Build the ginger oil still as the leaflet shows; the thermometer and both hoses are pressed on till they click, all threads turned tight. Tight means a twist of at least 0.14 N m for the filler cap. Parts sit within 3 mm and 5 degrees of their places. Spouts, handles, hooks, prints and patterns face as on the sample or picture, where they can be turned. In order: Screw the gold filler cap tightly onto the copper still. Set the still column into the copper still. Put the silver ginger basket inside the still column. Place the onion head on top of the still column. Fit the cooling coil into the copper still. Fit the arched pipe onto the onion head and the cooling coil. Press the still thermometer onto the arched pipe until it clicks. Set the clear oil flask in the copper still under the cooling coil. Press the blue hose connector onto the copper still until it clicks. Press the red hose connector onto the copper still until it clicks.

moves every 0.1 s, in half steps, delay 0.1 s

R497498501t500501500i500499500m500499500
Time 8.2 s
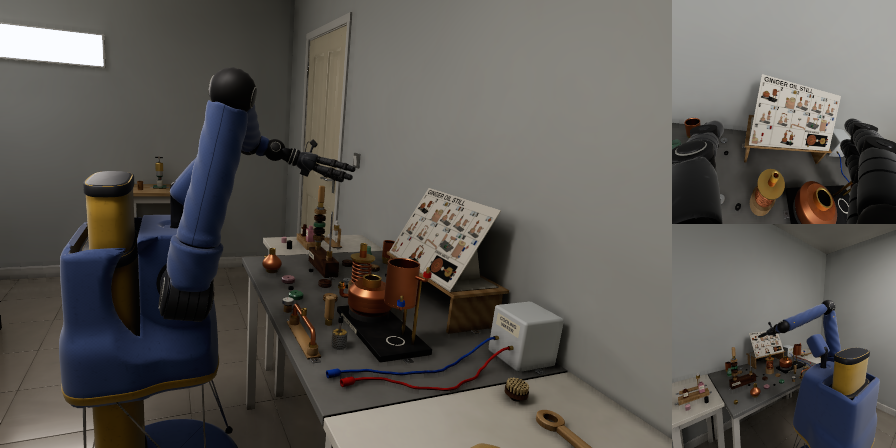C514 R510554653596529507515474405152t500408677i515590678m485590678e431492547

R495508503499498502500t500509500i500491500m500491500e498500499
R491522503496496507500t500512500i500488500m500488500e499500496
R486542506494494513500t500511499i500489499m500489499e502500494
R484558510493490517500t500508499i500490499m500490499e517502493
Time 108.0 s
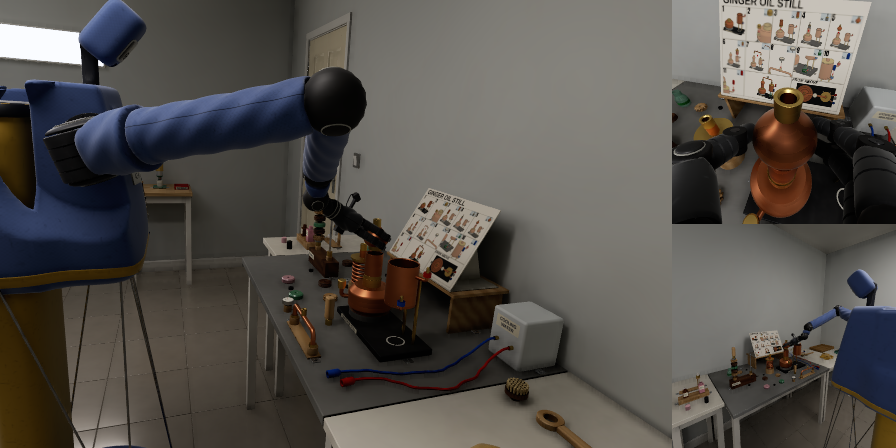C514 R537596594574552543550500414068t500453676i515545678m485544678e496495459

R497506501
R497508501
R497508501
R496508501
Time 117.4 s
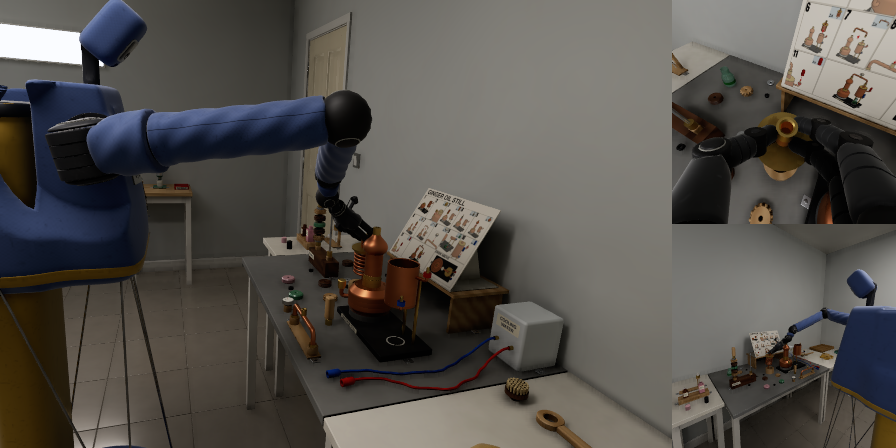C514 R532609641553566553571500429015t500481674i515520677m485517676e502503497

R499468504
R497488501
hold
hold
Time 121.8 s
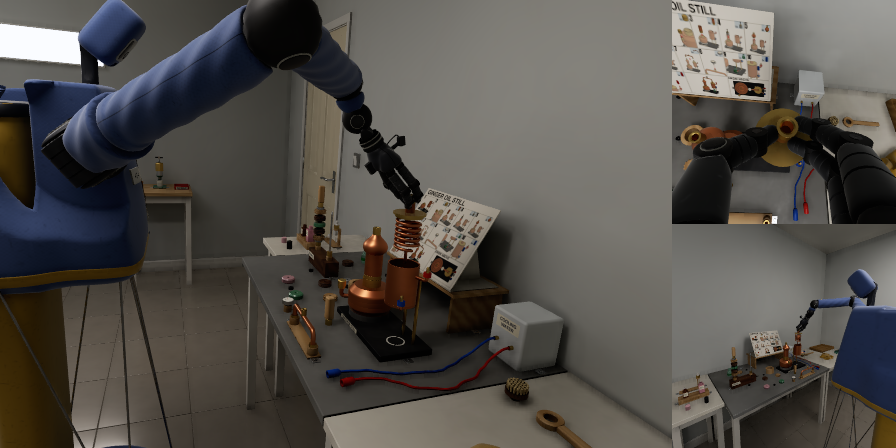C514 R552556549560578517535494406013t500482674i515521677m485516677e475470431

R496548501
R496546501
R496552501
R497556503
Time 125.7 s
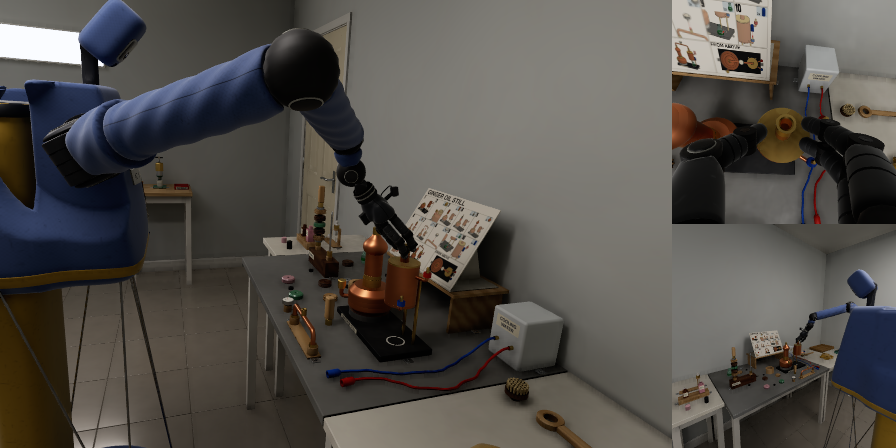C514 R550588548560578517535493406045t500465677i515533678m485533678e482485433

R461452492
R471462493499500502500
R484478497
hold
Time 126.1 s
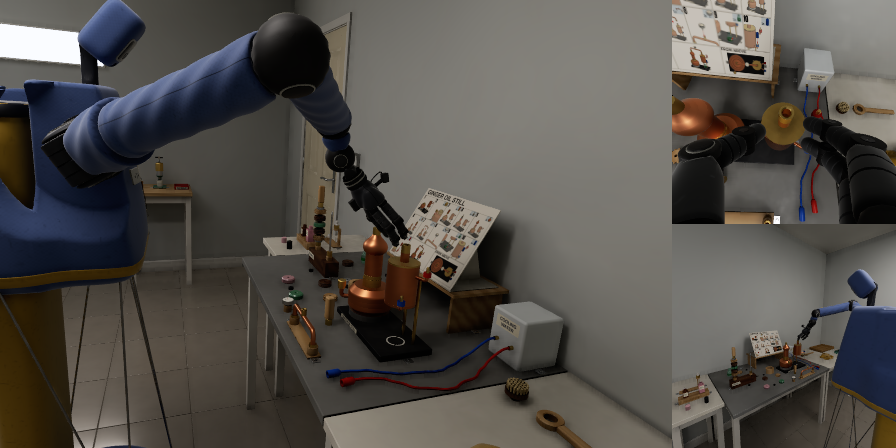C514 R543579546560578517535494407047t500464677i515534678m485534678e478481429

hold
hold
B499500500
B493500500
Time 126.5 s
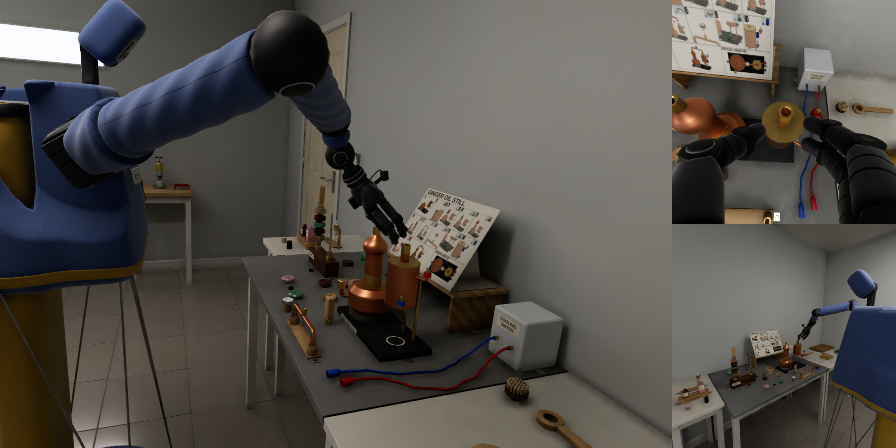C514 R543578546560579517535494407047t500464677i515534678m485534678e478480429

B482500500
B470500501
B460500501
R491492501 B451500500
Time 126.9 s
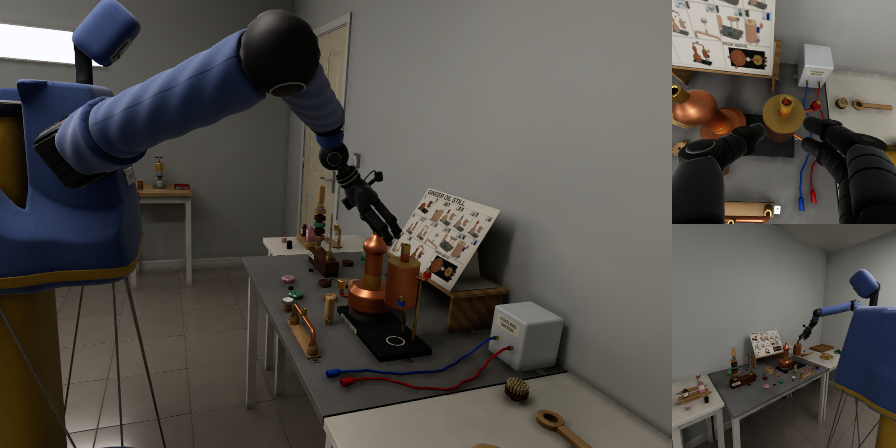C514 R536579543559579517535494407047t500464677i515534678m485534678e471480426

B443500500
B438500501
B435500501
B434500501
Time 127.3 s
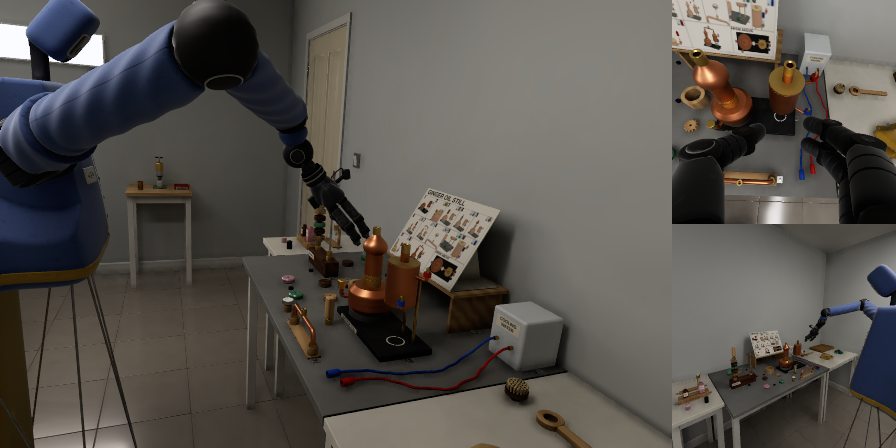C514 R513578536560579517535494407047t500464677i515534678m485534678e449480419

B436500501
B440499500
B446499500
B455500501
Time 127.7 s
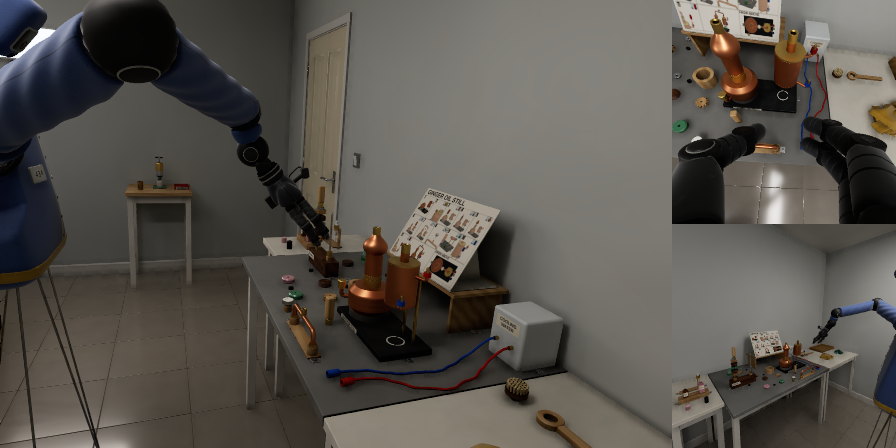C514 R487578527560578517535494407047t500464677i515534678m485534678e424480410

B465500500
B476500500
B488500500
hold
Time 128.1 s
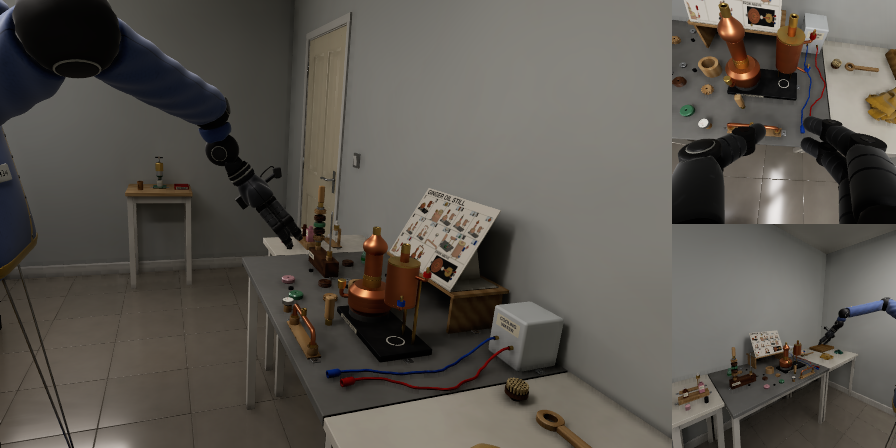C514 R473578522560578517535494407047t500464677i515534678m485534678e410480405

hold
hold
hold
R491500501504504499500t500502500i500498500m500498500
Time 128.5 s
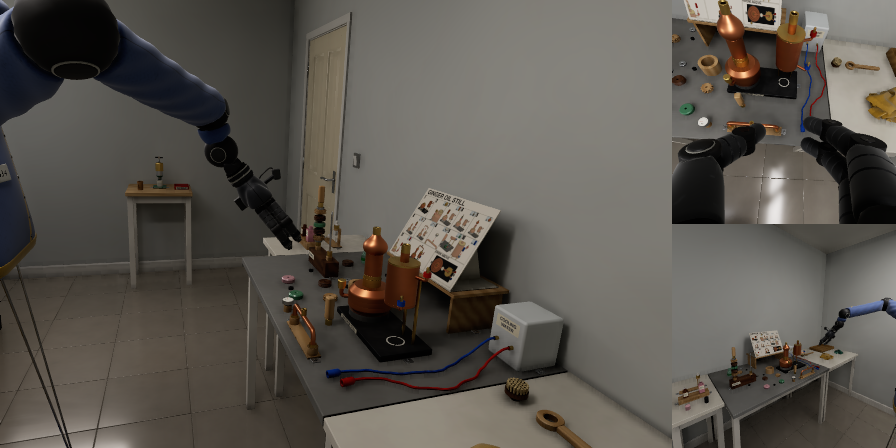C514 R473579521559579517535494407047t500464677i515534678m485534678e409480404

R494512506510508501500t500506500i500495500m500495500
R499526510516514503500
R500532513520518502500t500505499
R497536516522520503500t500514495i500489497m500489497
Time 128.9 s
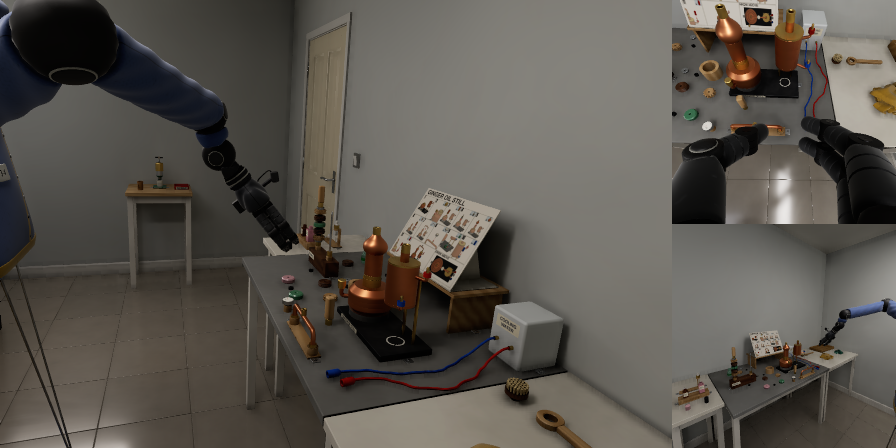C514 R472582522560578519530500405039t500469677i515531678m485531678e410483404

R493538515524522504500t500499500i500499500m500499500
R493540515527524502500t500496501
R495540515527524502500e509538492
R495542515527522502500
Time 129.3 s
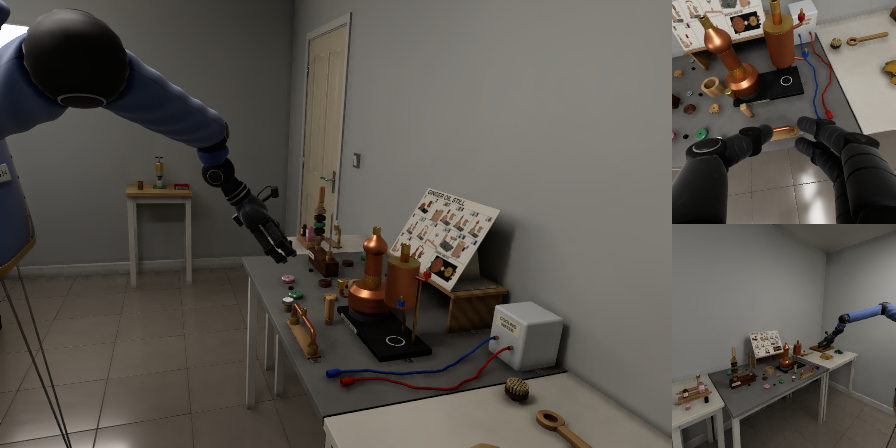C514 R472591525561576523513518403032t500472676i515527678m485527677e412491404

R494542517527522502500
R495542515528524505500
R497540516528524505500
R495542515527522502500
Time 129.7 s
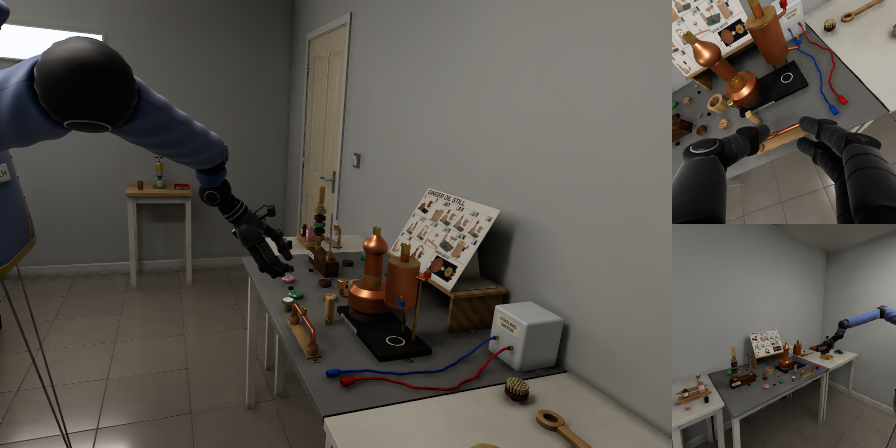C514 R472600529564572526495538407036t500470676i515528678m485528678e415499404

R494542517527522502500e508544496
R494540517527522502500
R494540517527522502500
R495542515526524504500
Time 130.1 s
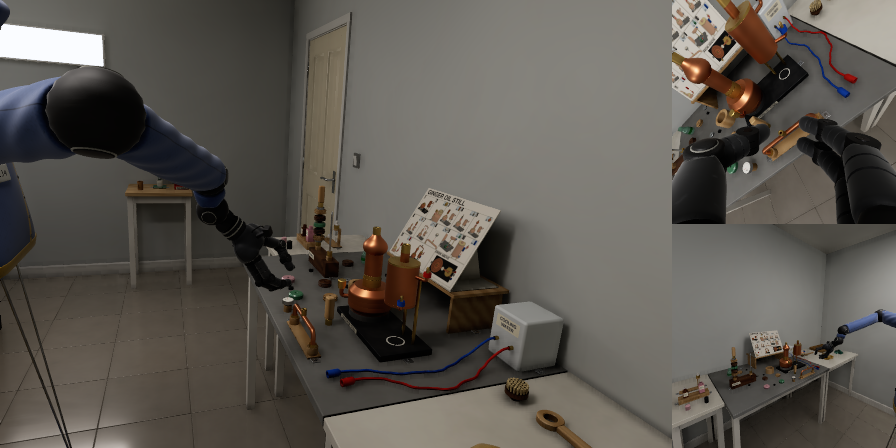C514 R472610532567568529479555419036t500470676i515529678m485528678e417507405

R495542515526524504500
R494542517527522502500
R494542517527522502500e504550501
R495540515527524502500e504550506
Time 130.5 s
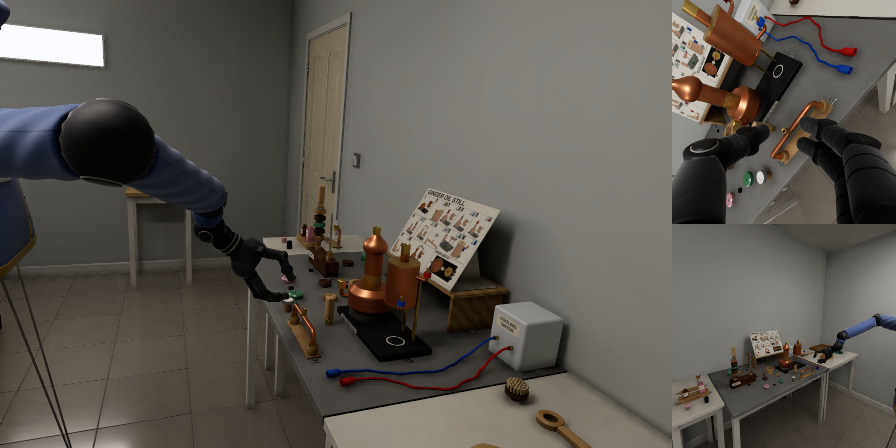C514 R471619535570565530464568436036t500470676i515529678m485528678e420518407

R497540516527524502500e504550508
R494542517526522504500e504552506
R494540517526522504500e504550508
R495536515525520502500e500546506
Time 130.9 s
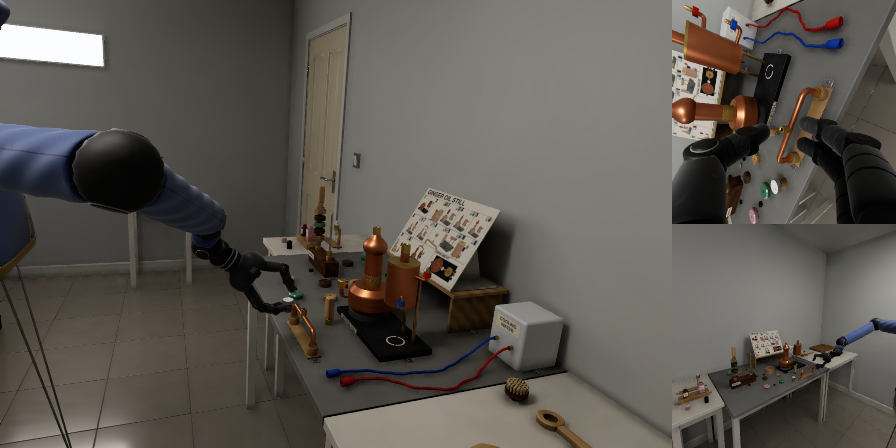C514 R471629539574561529453577458036t500470676i515529678m485528678e422528410

R496530513521518500500
R495522509515512500500
R496514507510508501500
hold
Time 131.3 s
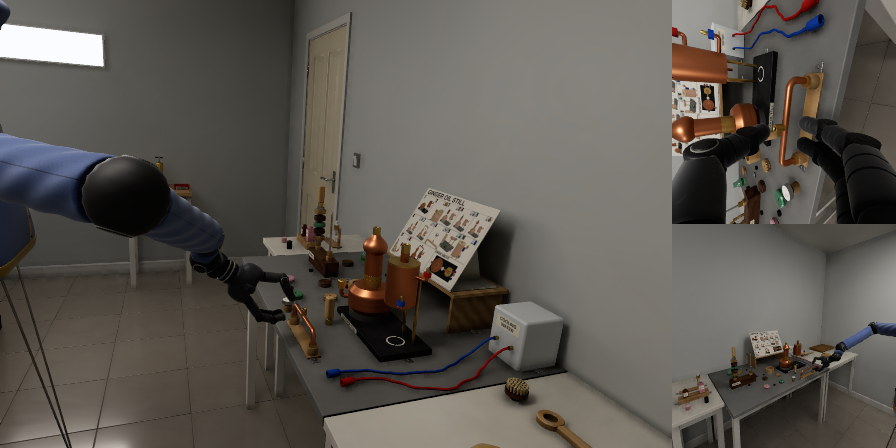C514 R471636541577558528447582477036t500470676i515529678m485528678e422536412

R497500503502502501500
hold
hold
hold
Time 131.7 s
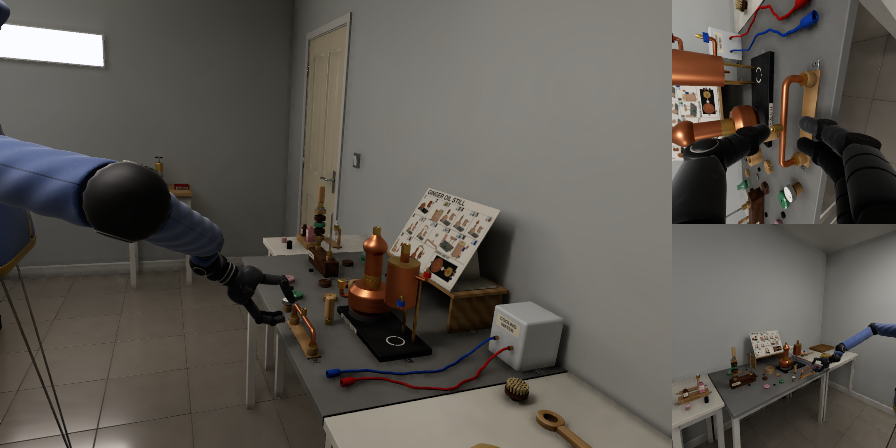C514 R471637541577557528446582480036t500470676i515529678m485528678e423538412

R509504505
R522514509
R536524514500498500500
R543528516
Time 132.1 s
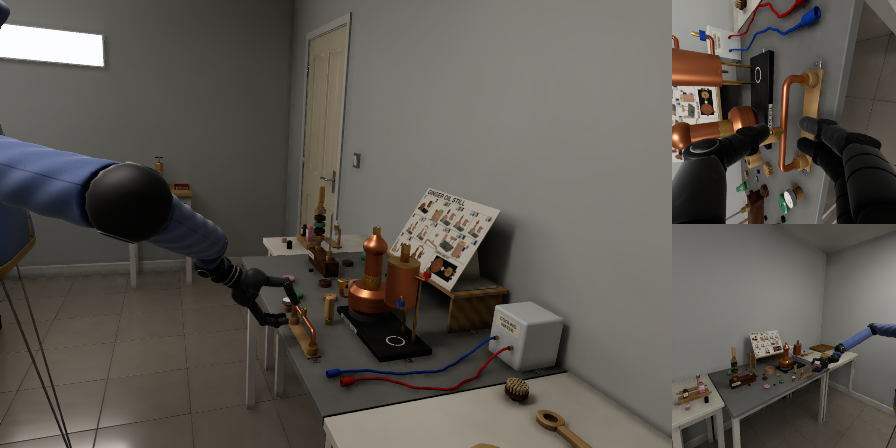C514 R474640543577557528446582480036t500470676i515529678m485528678e423538413

R541526515e508506520
R536522514e508504521
R526518511
R518514508
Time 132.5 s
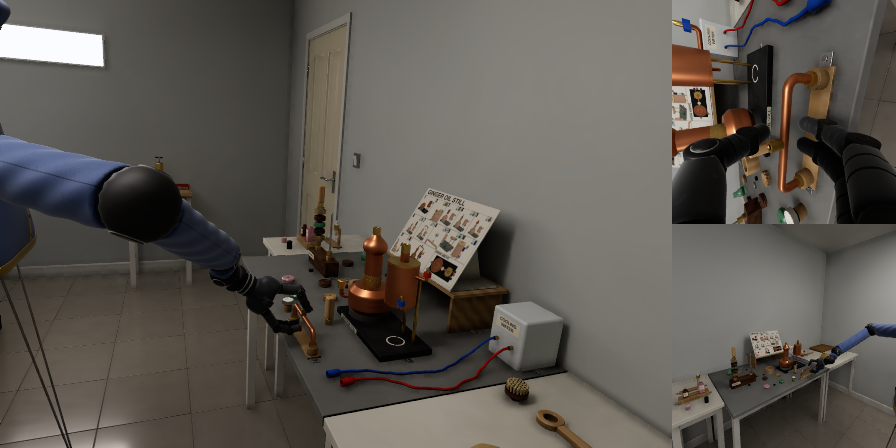C514 R483646545577557528446582480036t500470676i515529678m485528678e425540418

R509504505
R501498503
hold
Rt500504500i500495500m500495500
hold
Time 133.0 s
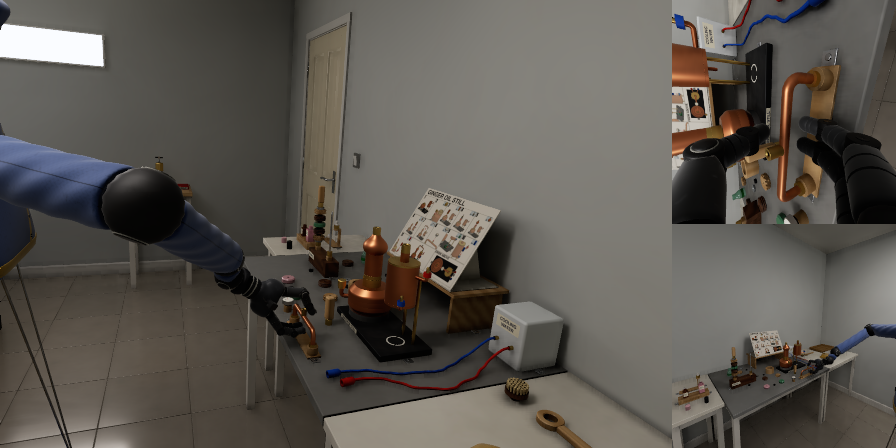C514 R485648546577557529446582480036t500470676i515528678m485528678e425541420

Rt500504500i500495500
Rt500504500i500495500m500495500
Rt500504500i500495500
Rt500504500i500495500m500495500
